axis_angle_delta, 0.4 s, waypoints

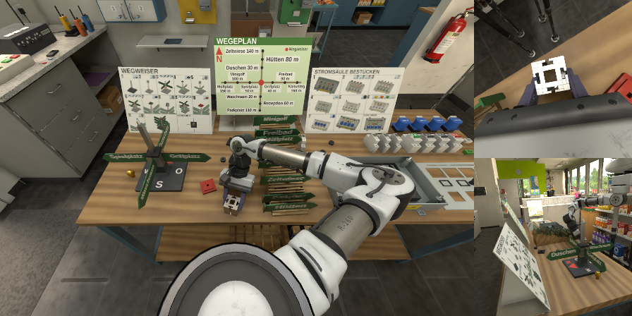R 554 8 848, -48 15 -86, 32 95 -1, 48. Base. Camera 247 -1 1463, 65 -1 -76, -2 -100 0

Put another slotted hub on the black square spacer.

position: 0.4 0.4 2.2; rotation: -0.03 0.02 -1.00 1.3; gripper: 3.7
base: 0.0 0.0 0.0
